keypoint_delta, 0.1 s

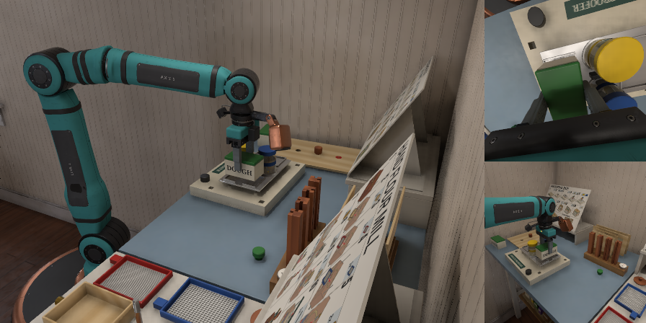R -6 499 1029, 0 100 0, 50 0 87, 58. Base. Camera 616, -1 44 90, 100 2 0

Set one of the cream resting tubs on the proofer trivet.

R500503500505500509495500492
